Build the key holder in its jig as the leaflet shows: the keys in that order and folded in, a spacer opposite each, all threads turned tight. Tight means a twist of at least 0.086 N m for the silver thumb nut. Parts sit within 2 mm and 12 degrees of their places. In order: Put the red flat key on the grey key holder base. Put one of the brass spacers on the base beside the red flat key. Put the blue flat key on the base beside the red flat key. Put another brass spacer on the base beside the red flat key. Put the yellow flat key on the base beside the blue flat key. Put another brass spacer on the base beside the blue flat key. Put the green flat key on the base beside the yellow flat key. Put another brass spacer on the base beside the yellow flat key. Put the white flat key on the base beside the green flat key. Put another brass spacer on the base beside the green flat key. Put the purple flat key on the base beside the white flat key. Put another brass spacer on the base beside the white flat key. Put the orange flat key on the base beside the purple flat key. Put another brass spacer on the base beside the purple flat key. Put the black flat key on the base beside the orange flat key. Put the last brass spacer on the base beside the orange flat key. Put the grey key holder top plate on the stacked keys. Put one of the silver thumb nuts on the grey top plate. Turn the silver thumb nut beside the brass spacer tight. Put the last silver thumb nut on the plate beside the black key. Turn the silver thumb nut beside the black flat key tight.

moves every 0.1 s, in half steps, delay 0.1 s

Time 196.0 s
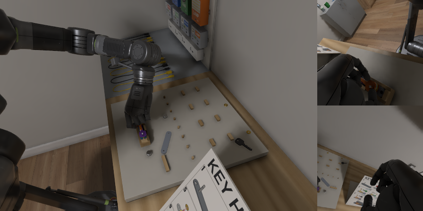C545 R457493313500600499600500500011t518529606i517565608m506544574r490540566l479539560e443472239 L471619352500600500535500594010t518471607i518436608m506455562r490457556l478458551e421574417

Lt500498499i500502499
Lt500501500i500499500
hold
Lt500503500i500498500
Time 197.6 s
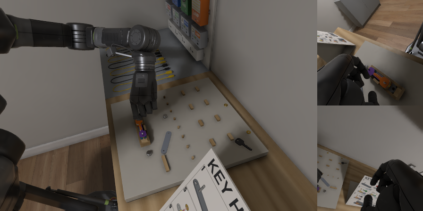C545 R457492312500600500600500500011t518529606i517565608m506544574r490540566l479539560e443472239 L481609355500600500502500600015t517475607i518432608m506457574r490460565l478460559e421569420

L610498525501386498500
L612498526501382498500
L614496527501382498500
L614496527501382498500
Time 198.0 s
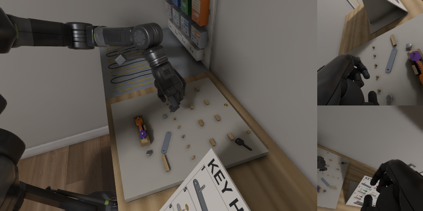C545 R457493313500600499600500500011t518529606i517565608m506544574r490540566l479539560e443472239 L499609360499600500439499579015t517475607i518432608m506457574r490460566l479461559e421570420

L614496525501382496500
L612498524503382497500
L614498525503380497500
L612502526503380499500
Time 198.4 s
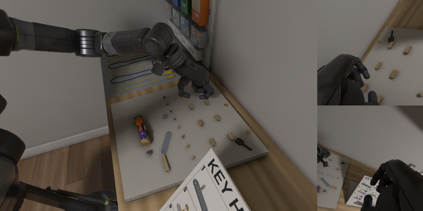C545 R457493312500600499600500500011t518529606i517565608m506544574r490540566l479539560e443472239 L524609366499600500400499504015t517475607i518432608m506457574r490460566l479461559e433575407

L606520524503388497500
L597542521503398497500
L575556515503418499500
L552554509503440499500
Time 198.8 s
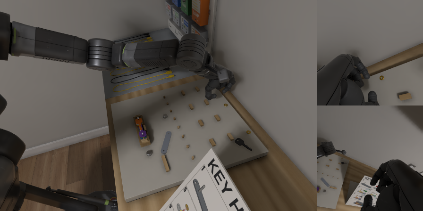C545 R457493312500600499600500500011t518529606i517565608m506544574r490540566l479539560e443472239 L541615370500600499416499446015t517475607i518432608m506457574r490460566l479461559e446575390

L530540506503464499500
hold
L500504500503496499500
hold
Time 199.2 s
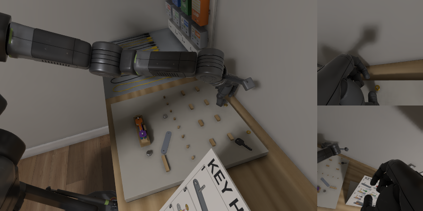C545 R457493312500600499600500500011t518529606i517565608m506544574r490540566l479539560e442472240 L547621372500600499430499429015t517475607i518432608m506457574r490460566l479461559e453573377

hold
Lt501496500i500504500
L499502497t501498499i500502499
L499506497t500496498i500504498m500500498r500500498l500500499
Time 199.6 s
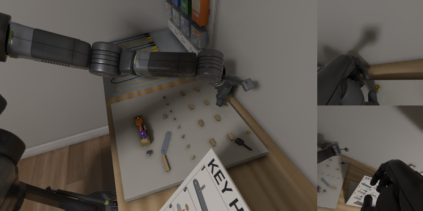C545 R457493312500600499600500500011t518529606i517565608m506544574r490540566l479539560e442472240 L547622372500600500430500429012t517472607i518434608m506457574r490460566l479461559e453573377

L497510497t500497500i500503500m500499500r499500500l500500501
L496510499t500500499i500502500l500500501
L496510499t500500501i500501501m500500501r500500501
L496510499t500501500i500501500
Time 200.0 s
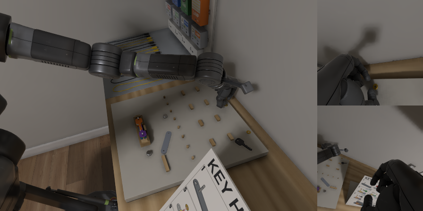C545 R457493312500600499600500500011t518529606i517565608m506544574r490540566l479539560e442472239 L547624372500600500430500429009t517471606i518437608m507456574r490460566l479461560e453574376

L499510497t500497500i500503499m500500499r500500499l500500498
L498510499t500499500i500501500m499500500r500499500l501500500
L498510499t500499500i500499500r500500501
L496508499m500500501r500500501l500500501
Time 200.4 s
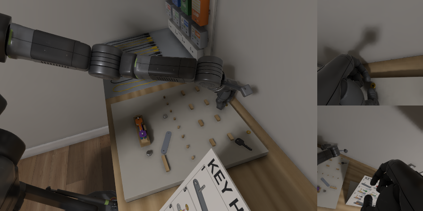C545 R457493312500600499600500500011t518529606i517565608m506544574r490540566l479539560e442472239 L547627371500600500430500429007t517469606i518438607m506457574r490460566l479461559e452574375

L496506499
L498502499
hold
L499498497
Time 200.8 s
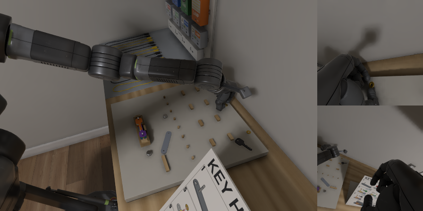C545 R457493312500600499600500500011t518529606i517565608m506544574r490540566l479539560e442472239 L547628372500600500430500429007t517469606i518437607m506456574r490460566l478461560e452574375

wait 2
Lt500495500i500504501
hold
Li500505500
Li500505500
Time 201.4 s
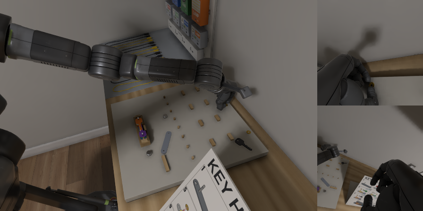C545 R457493312500600499600500500011t518529606i517565608m506544574r490540566l479539560e443472239 L547628372500600500430500429002t517465606i518439608m506456574r490460566l478461560e452574375

Lt500499500i500505500
Lt500499500i500502500
Lt500501499i500502499r500500499
Lt501498498i501503498m500500497r500500497l501500498
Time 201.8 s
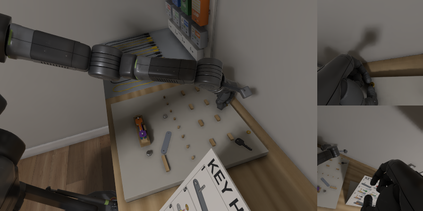C545 R457493312500600499600500500011t518529606i517565608m506544574r490540566l479539560e443472239 L547628371500600500430500429001t517465606i518442608m506456574r490460566l478461560e452574375

Lt501496497i501505497
Lm500500497r500500497l501500497
Lt500494497i501506497m500500497r500500497
Lm500500497r500500497l501500497
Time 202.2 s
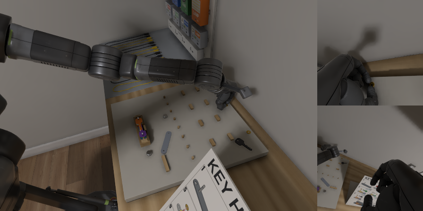C545 R457493312500600499600500500011t518529606i517565608m506544574r490540566l479539560e443472239 L547628371500600500430500429001t518465606i518442607m506456571r490460563l479461557e452574375

Lm500500497r500500497
Lm500500497r500500497l500500498
Lm500500497l500500498
L497494497m500500497r500499497l500500498
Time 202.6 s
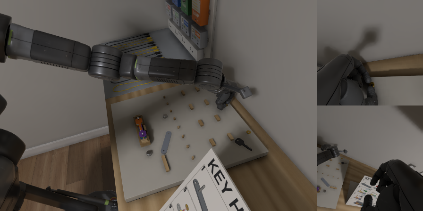C545 R457493312500600499600500500011t518529606i517565608m506544574r490540566l479539560e442472239 L547628371500600500430500429001t518465606i518442607m507456567r490460560l479461554e452574375

L484480492500508500500
L467460484500516500500m500499497l500499498
L442442473500530500500t501496498i501504498r499499499
L420430462500540500500i501505498l500499499
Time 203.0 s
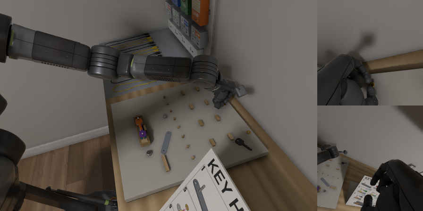C545 R457493312500600500600500500011t518529606i517565608m506544574r490540566l479539560e442472239 L543623369500600500425500434001t518465606i518443608m507456564r490459557l479460552e450576379

L397436454500552500500t501495498r500499499l500499499
L381458446500560500500t500494497i501506497r500498499e428520585
L369480440499568502500l500499500
L365492436499570502500l500499500
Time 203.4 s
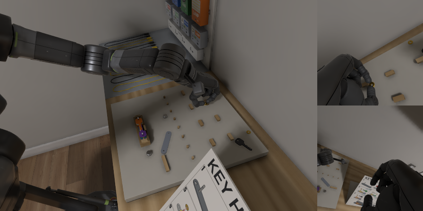C545 R457492313500600500600500500011t518529606i517565608m506544574r490540566l479539560e442472239 L523614361501600500407501463001t518465606i519443608m507455563r490458556l478459551e438582394

L364498434499570502500i501507497
L364500434499570502500
L366498434499570502500
L373498439499566502500e450480553
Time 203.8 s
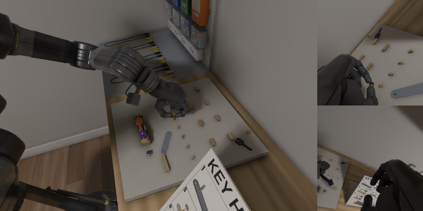C545 R457493312500600500600500500011t518529606i517565608m506544574r490540566l479539560e443472239 L494613347501600501401501515001t518465606i518443608m507455563r490457556l478458551e420583410

L391498447499558502500
L420500462499542502500
L452498475499526502500
Lt500495498i501506497
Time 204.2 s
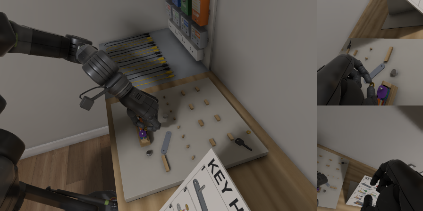C545 R457492312500600499600500500011t518529606i517565608m506544574r490540566l479539560e443472239 L478613340500600501409500542001t518465606i518443608m507455563r490457556l478458551e415580415

L496498494t500497499i501504498
Li501503498m500500502r500500501l501501501
Lm500500503r500501502l501501502
Lr500501502
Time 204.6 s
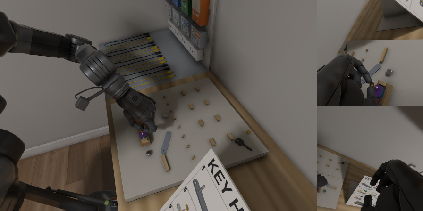C545 R457493312500600499600500500011t518529606i517565608m506544574r490540566l479539560e443472239 L477613339500600500410500545001t517466606i519443608m507455564r490457557l478459551e415580416

L496502499r500501502
L492504497500502500500
L492508497
L497510497
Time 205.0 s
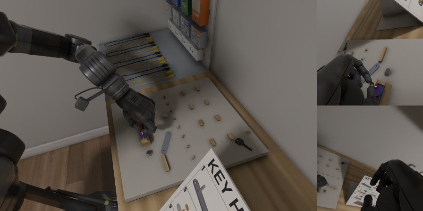C545 R457492312500600499600500500011t518529606i517565608m506544574r490540566l479539560e443472239 L476614339500600500411500545001t517466606i519443608m507455566r490458559l478459553e414580416

L499510497m500501501l500500501
L501506498
L501504498502500505500
L501504498506500513500
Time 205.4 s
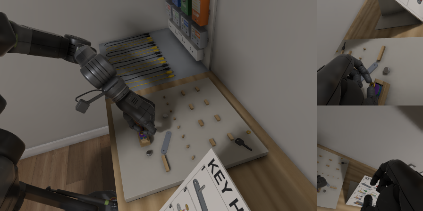C545 R457492313500600499600500500011t518529606i517565608m506544574r490540566l479539560e443472239 L476616339499600501411499545001t517465606i519443608m507456566r490458559l478459554e414580416

L501502496509500518500
L501502496511500518500
L501502496
L501502498504500506500
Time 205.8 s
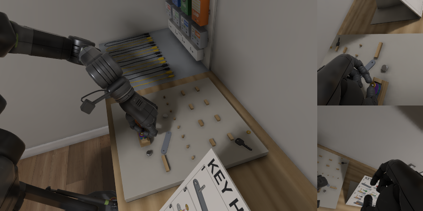C545 R457493312500600499600500500011t518529606i517565608m506544574r490540566l479539560e443472239 L476617339488599506412487545001t517465606i519443608m507456566r490458559l478459554e419581412

L499502497
L499504497500500500500t501497499
L496502499496500492500
L496502499493500485500t501496498
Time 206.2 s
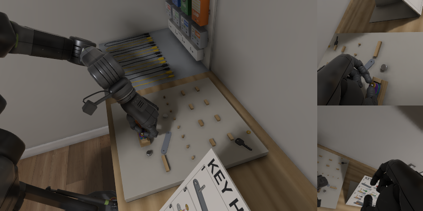C545 R457492313500600499600500500011t518529606i517565608m506544574r490540566l479539560e443472239 L476618339488599506412486545001t517466607i519443608m507456566r490458559l478459554e419581412

L496504499491500482500t501497499
L498504499491500482500
hold
L499500497
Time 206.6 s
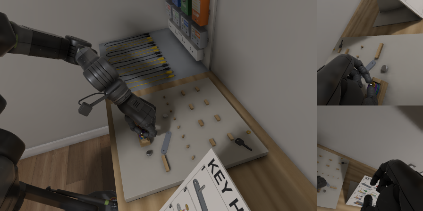C545 R457492313500600499600500500011t518529606i517565608m506544574r490540566l479539560e443472239 L476619339499600501411499545001t518466607i519443608m507456566r490458559l478459554e413581415

hold
hold
hold
Lt501496498
hold
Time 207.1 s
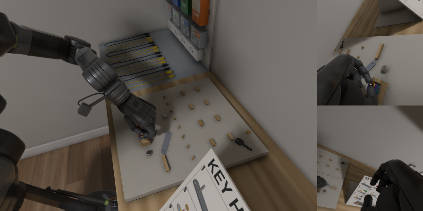C545 R457493312500600499600500500011t518529606i517565608m506544574r490540566l479539560e443472239 L476619339500600500411499545001t518466607i519443608m507456566r490458559l478459554e413581415

Lt500499499i500501499
Lt500501500i500499500
Lt500502500
Lt500503500i500498500
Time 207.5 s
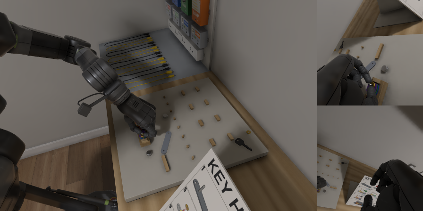C545 R457492312500600499600500500011t518529606i517565608m506544574r490540566l479539560e443472239 L476619339499600501411499545002t518466606i519443608m507456567r490458559l478459554e413581415

Lt500503500i499495500m500500503r500500502l500500502
Lt500501500m500500505l501502503
Lm500500506
L500496500r500500502l501501503
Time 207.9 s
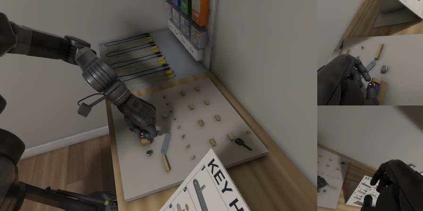C545 R457492312500600499600500500011t518529606i517565608m506544574r490540566l479539560e443472239 L476619339500600501411499545006t518468606i518438608m507456571r490458561l479461556e413581415

L498482499l500500502
L501462498m500500502r500500502l500500502
L503450497498498499500r500500502l500500502
L511450498500494500500r500500502
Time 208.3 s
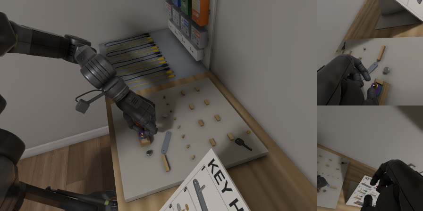C545 R457492313500600499600500500011t518529606i517565608m506544574r490540566l479539560e443472239 L476613339500600500411500545006t518468606i518438608m507457574r490459564l479461559e414580416

L538466494500482500500
L571482491500468500500r500501501
L608496489500450500500
L632500486500438500500r500501501
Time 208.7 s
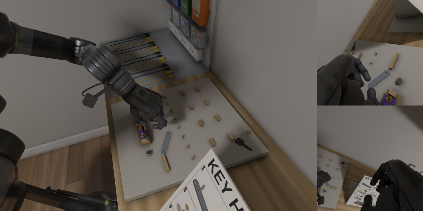C545 R457492313500600499600500500011t518529606i517565608m506544574r490540566l479539560e443472239 L485609338500600500405500531006t518468606i518438608m507457574r490459565l479461560e420581412

L645500485503432499500
L648498483503430499500e594498387
L648498483503430499500e594482382
L645500485501430498500e589468378
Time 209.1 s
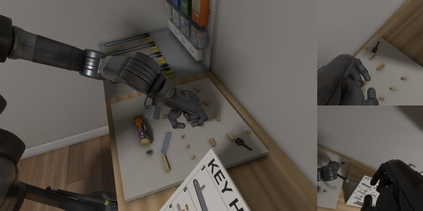C545 R457493312500600499600500500011t518529606i517565608m506544574r490540566l479539560e443472239 L513609335499600500401499487006t518468606i518438608m507457574r490460566l479461560e437584392

L629516488501438496500
L610534489501446496500
L590548491503456497500
L572550493501464496500
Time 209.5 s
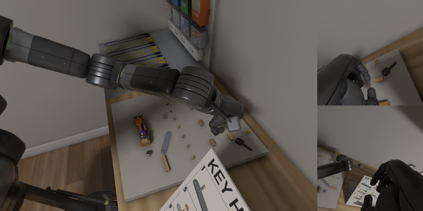C545 R457493312500600499600500500011t518529606i517565608m506544574r490540566l479539560e442472240 L539615333499600500415499447006t518468606i518438608m507457574r490460566l479461560e453576364

L552546497501474498500
L528530499501486498500
hold
hold
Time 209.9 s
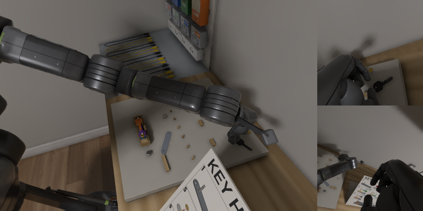C545 R457493312500600500600500500011t518529606i517565608m506544574r490540566l479539560e442472240 L547621332499600500422499437006t518468606i518438608m507457574r490460566l479461560e457571354

hold
hold
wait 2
L497498501
hold
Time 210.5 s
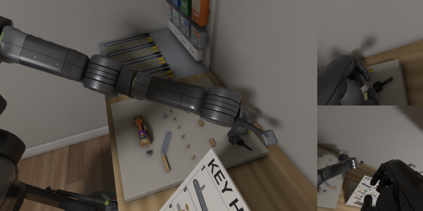C545 R457493312500600500600500500011t518529606i517565608m506544574r490540566l479539560e442472240 L547622332500600500422500437006t518468606i518438608m507457574r490460566l479461560e457571354

L497498501
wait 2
Lt500501500
L498500499t499505500i499495500
L497504501
L496510501t500504500
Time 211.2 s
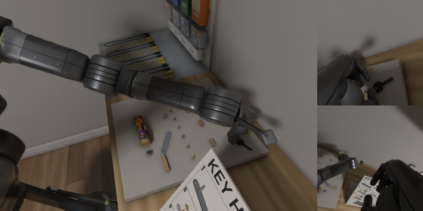C545 R457493312500600500600500500011t518529606i517565608m506544574r490540566l479539560e442472240 L547622333500600500422500437008t517470606i518437608m507457574r490460566l479461560e457571354

L496512501
L497512501
L498510499
L498510499
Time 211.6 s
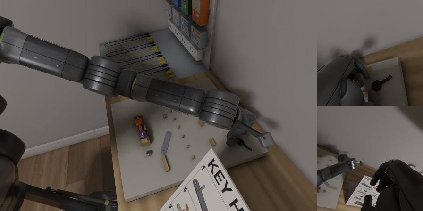C545 R457493312500600500600500500011t518529606i517565608m506544574r490540566l479539560e442472240 L547624333500600500422500437014t517473606i517433608m507457574r490460566l479461560e456572354

L498510499
L498510499
L498508499
L498506499
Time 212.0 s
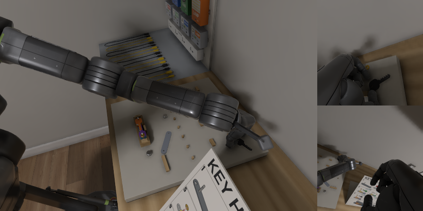C545 R457493312500600500600500500011t518529606i517565608m506544574r490540566l479539560e442472240 L547627333500600500422500437014t517473606i517433608m507457574r490460566l479461560e456572353

L498504499
hold
L498498499
hold
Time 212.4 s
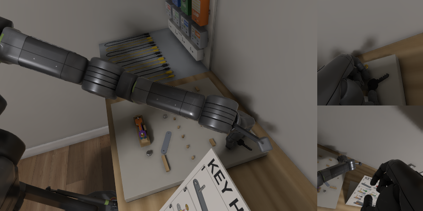C545 R457492312500600500600500500011t518529606i517565608m506544574r490540566l479539560e442472240 L547628333500600500422500437014t517473606i517433607m507457574r490460566l479461560e456572353

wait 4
Lt500499500i500501501
Lt500495500i500505500
hold
L496498499i501505500
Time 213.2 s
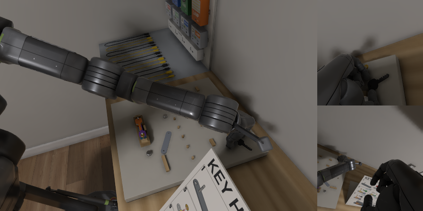C545 R457493312500600500600500500011t518529606i517565608m506544574r490540566l479539560e442472240 L547628333500600500422500437010t517471607i517435608m507457574r490460566l479461560e456572353

Lt500498500i500505500
Lt500503500i500501500
Lt500500498i500502498m500500499r500500499l500500499
L498500499t501497497i501504497m500500497r500500497l501500497
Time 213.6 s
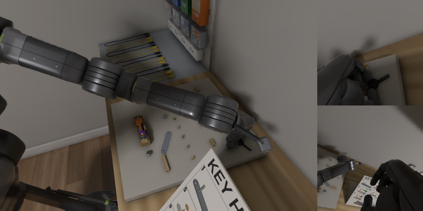C545 R457493312500600500600500500011t518529606i517565608m506544574r490540566l479539560e442472240 L546628333500600500422500437008t517471606i518438607m507457574r490460566l479461560e456572353

Lt501493498i501506498
Lm500500497r500500497l501499497
L497500501t500495498m500500497r500500497l501500497
Li501507497m500500497l500500498
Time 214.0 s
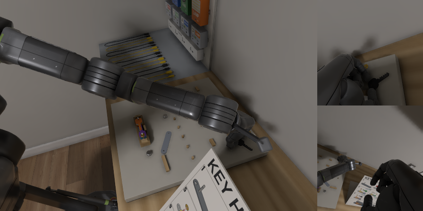C545 R457492312500600500600500500011t518529606i517565608m506544574r490540566l479539560e442472240 L547628333500600500422500437007t518470607i518438608m507456571r490460562l479460556e456572353

Lm500500497r500500497l500500498
hold
Lm500500497r500499497l500499498
hold
Lm500500497l500499498
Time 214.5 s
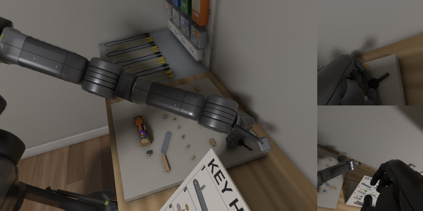C545 R457493312500600500600500500011t518529606i517565608m506544574r490540566l479539560e442473240 L546628333500600500422500437007t518470607i518438608m507456566r490459558l479460553e456572353

Lm500500497r499499499
hold
L498492499m500499499r500499499l500499499
L498476499
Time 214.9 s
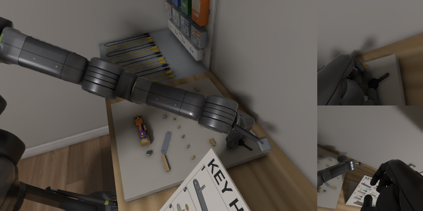C545 R457493312500600500600500500011t518529606i517565608m506544574r490540566l479539560e442473240 L546628333500600500422500437007t518470607i518438608m507456563r490458557l478459551e456572353

L496452501500504500500r500499499
L487426502500516500500t500497498i501505498
L472418501498536499500t500498498i501503498m500500501r500500501l501500501
L453436503498564499500i501504498m500500502r500500502l501501502
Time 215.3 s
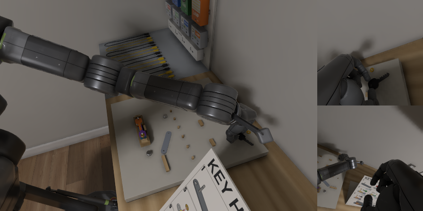C545 R457493312500600500600500500011t518529606i517565608m506544574r490540566l479539560e442472240 L545616333500600500416500446008t518470607i518438608m507455563r490458556l478458551e455574360

L435468503500588500500t500497498i501505498e455536618
L424490505500604500500
L418496503500612500500t500496498i501506497m500500499r500499499l500499499
L416500503499616502500i501507497
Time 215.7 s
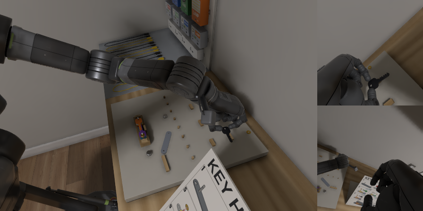C545 R457492312500600500600500500011t518529606i517565608m506544574r490540566l479539560e442472239 L533612334500600500400500497007t518469607i518438608m507455565r490458558l479459553e448579377

L417498501499614502500t500495497i501507496m500500498r500499498
L419498502499614502500l500500499
L419498502497616501500
L419498502497616501500
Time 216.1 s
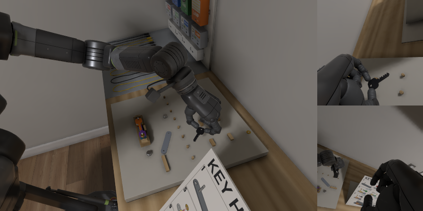C545 R457493313500600499600500500011t518529606i517565608m506544574r490540566l479539560e443472239 L517612334500600501425499567007t517469607i518438608m507455563r490457556l478458551e440578395

L419498502497616501500
L417498501499616502500
L420498500499616502500
L420498500499616502500
